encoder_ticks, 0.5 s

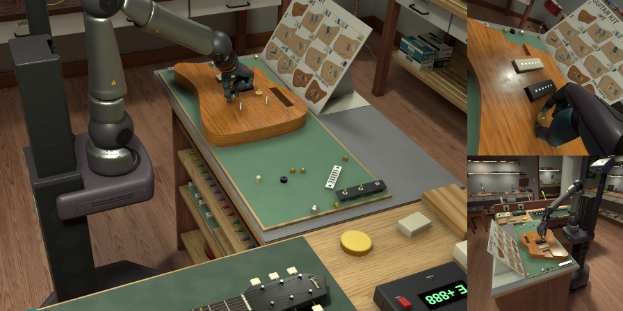R joints -23 2 -17 120 36 30 -55, 452 114 931, -1 0 -100, 83 56 -1, 14, tips 15 26 124, 15 67 125, 7 43 74, -10 40 66, -21 39 60. Torso joints 558. Base. Camera -184 -1321 1831, 33 74 -58, 92 -39 2
1782,2071,1855,3412,2457,2386,1425,14,15,26,124,15,67,125,7,43,74,-10,40,66,-21,39,60,558,0,0,2048

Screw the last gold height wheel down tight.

1873,2247,1837,3211,2573,2848,777,14,16,27,124,15,68,125,7,43,74,-10,40,66,-21,39,60,557,0,0,2048
